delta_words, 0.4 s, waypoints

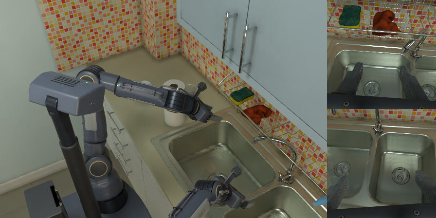R 219 1063 702, 55 71 45, 63 0 -78, 109. L 160 970 1006, 69 64 35, 45 0 -89, 60. Base. Camera 1339, -3 68 73, 100 4 0

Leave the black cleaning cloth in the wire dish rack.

R right 1 L left 10 near 6 tipaway 0 B500500500
